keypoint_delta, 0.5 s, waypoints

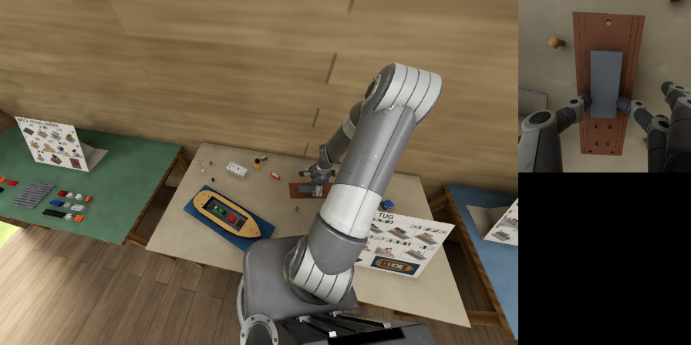R 288 841 489, 0 100 0, -1 0 100, 37, tips 0 -32 175, 30 95 176, 0 29 177, -30 99 175. Base. Camera 926, 0 82 57, 100 0 0

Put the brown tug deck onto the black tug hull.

R392475467521499521477499479t500522493i500500500m500469488r500500500 B500500500
